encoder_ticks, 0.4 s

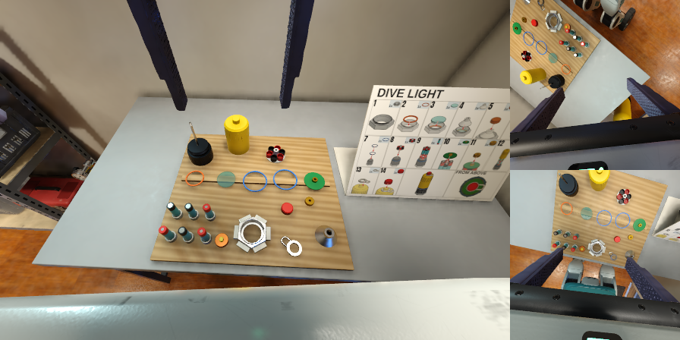R joints 127 9 -91 85 -54 97 -101, 372 19 1167, 0 0 -100, 0 -100 0, 128. L joints 31 110 -3 114 -50 96 -113, 311 374 1144, 12 -25 -96, -65 71 -27, 128. Torso joints 366. Base. Head -2 55. Camera 142 -2 1324, 57 -2 -82, -4 -100 0
3488,2148,1018,3019,1431,3157,897,128,2398,3299,2019,3350,1474,3137,762,128,366,0,0,2048,2025,2673

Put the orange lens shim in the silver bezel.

3488,2148,1018,3016,1432,3159,895,128,2501,3143,1874,3339,1392,3090,1106,128,364,0,0,2048,2026,2673
